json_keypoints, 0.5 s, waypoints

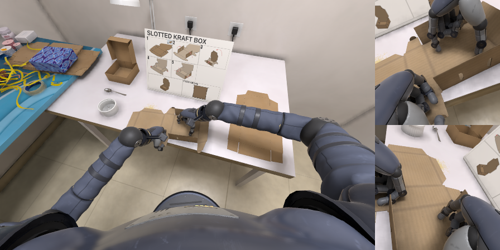R 483 -21 730, -15 19 -97, 81 59 0, 48, tips 17 4 124, 15 90 125, 6 44 73, -10 41 65, -21 40 58. L 411 80 715, -19 -22 -96, -96 23 13, 10, tips 17 -29 107, 18 -63 108, 7 -43 74, -10 -41 66, -21 -39 60. Base. Head -5 58. Camera 115 -6 1345, 53 -4 -85, -8 -100 0
{"right": {"points": [500.4, -44.6, 846.6, 455.4, -41.4, 730.4, 509.9, -1.2, 730.1], "thumb": [16.5, 3.9, 124.3], "index": [14.9, 89.8, 125.0], "middle": [6.3, 43.5, 72.8], "ring": [-9.8, 40.6, 65.3], "little": [-21.3, 39.5, 58.4]}, "left": {"points": [433.5, 106.8, 829.5, 396.7, 83.9, 716.7, 425.2, 76.9, 712.7], "thumb": [17.3, -28.8, 106.5], "index": [17.7, -63.5, 107.8], "middle": [6.5, -43.5, 73.9], "ring": [-9.5, -40.6, 66.3], "little": [-21.0, -38.9, 59.5]}, "base": [0.0, 0.0, 0.000], "head": [-0.080, 1.018]}

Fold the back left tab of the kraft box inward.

{"right": {"points": [499.0, -46.2, 834.5, 453.5, -43.5, 718.5, 507.7, -3.5, 717.7], "thumb": [15.3, 4.1, 123.6], "index": [14.7, 90.1, 125.0], "middle": [6.3, 43.5, 73.0], "ring": [-9.8, 40.6, 65.5], "little": [-21.1, 39.5, 58.4]}, "left": {"points": [427.7, 108.6, 824.8, 406.3, 81.7, 708.7, 437.2, 74.2, 709.1], "thumb": [18.3, -29.8, 105.6], "index": [16.7, -69.0, 109.8], "middle": [6.5, -43.5, 74.0], "ring": [-9.6, -40.7, 66.3], "little": [-20.8, -38.9, 59.5]}, "head": [-0.079, 1.018]}
